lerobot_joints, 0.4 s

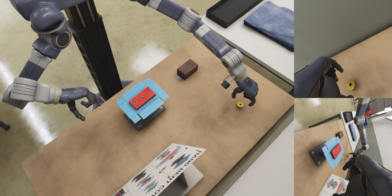R joints 81 65 -50 108 107 -97 -81, 400 -296 277, 53 6 -85, -11 99 0, 43, tips 15 7 124, 15 87 125, 6 43 74, -10 40 66, -21 39 59. L joints 23 66 -59 40 35 -56 28, 730 275 63, 0 0 -100, -98 -22 1, 43, tips 15 -7 124, 15 -87 126, 7 -44 74, -10 -40 66, -22 -39 60. Torso joints 590. Base. Camera 867 -364 1005, -42 30 -86, 67 74 -7
{"right_j1.pos": 81.2, "right_j2.pos": 64.5, "right_j3.pos": -49.7, "right_j4.pos": 108.1, "right_j5.pos": 106.8, "right_j6.pos": -97.3, "right_j7.pos": -80.9, "right_grip.pos": 45, "right_thumb_x.pos": 15.1, "right_thumb_y.pos": 7.1, "right_thumb_z.pos": 124.4, "right_index_x.pos": 15.1, "right_index_y.pos": 86.6, "right_index_z.pos": 125.5, "right_middle_x.pos": 6.1, "right_middle_y.pos": 43.3, "right_middle_z.pos": 73.8, "right_ring_x.pos": -9.8, "right_ring_y.pos": 40.3, "right_ring_z.pos": 65.6, "right_little_x.pos": -21.2, "right_little_y.pos": 38.7, "right_little_z.pos": 59.1, "left_j1.pos": 23.4, "left_j2.pos": 66.2, "left_j3.pos": -58.8, "left_j4.pos": 40.2, "left_j5.pos": 35.3, "left_j6.pos": -56.3, "left_j7.pos": 27.8, "left_grip.pos": 45, "left_thumb_x.pos": 15.1, "left_thumb_y.pos": -7.4, "left_thumb_z.pos": 124.4, "left_index_x.pos": 14.8, "left_index_y.pos": -86.6, "left_index_z.pos": 125.7, "left_middle_x.pos": 6.6, "left_middle_y.pos": -43.8, "left_middle_z.pos": 74.3, "left_ring_x.pos": -9.9, "left_ring_y.pos": -40.0, "left_ring_z.pos": 66.5, "left_little_x.pos": -21.5, "left_little_y.pos": -39.2, "left_little_z.pos": 59.9, "t1.pos": 590.2, "forward.pos": 0.0, "left.pos": 0.0, "turn_left.pos": 0.0}

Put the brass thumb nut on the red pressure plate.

{"right_j1.pos": 81.2, "right_j2.pos": 64.5, "right_j3.pos": -49.7, "right_j4.pos": 108.1, "right_j5.pos": 106.7, "right_j6.pos": -97.3, "right_j7.pos": -80.8, "right_grip.pos": 45, "right_thumb_x.pos": 14.7, "right_thumb_y.pos": 6.8, "right_thumb_z.pos": 124.4, "right_index_x.pos": 15.4, "right_index_y.pos": 86.9, "right_index_z.pos": 125.5, "right_middle_x.pos": 6.1, "right_middle_y.pos": 43.3, "right_middle_z.pos": 73.9, "right_ring_x.pos": -9.8, "right_ring_y.pos": 40.4, "right_ring_z.pos": 65.7, "right_little_x.pos": -20.9, "right_little_y.pos": 38.7, "right_little_z.pos": 58.7, "left_j1.pos": 23.0, "left_j2.pos": 64.9, "left_j3.pos": -58.7, "left_j4.pos": 38.5, "left_j5.pos": 34.6, "left_j6.pos": -53.6, "left_j7.pos": 27.7, "left_grip.pos": 36, "left_thumb_x.pos": 15.1, "left_thumb_y.pos": -17.4, "left_thumb_z.pos": 124.4, "left_index_x.pos": 14.8, "left_index_y.pos": -78.6, "left_index_z.pos": 125.7, "left_middle_x.pos": 6.6, "left_middle_y.pos": -43.7, "left_middle_z.pos": 74.2, "left_ring_x.pos": -9.9, "left_ring_y.pos": -40.1, "left_ring_z.pos": 66.8, "left_little_x.pos": -21.1, "left_little_y.pos": -38.5, "left_little_z.pos": 59.4, "t1.pos": 590.2, "forward.pos": 0.1, "left.pos": 0.0, "turn_left.pos": 0.0}
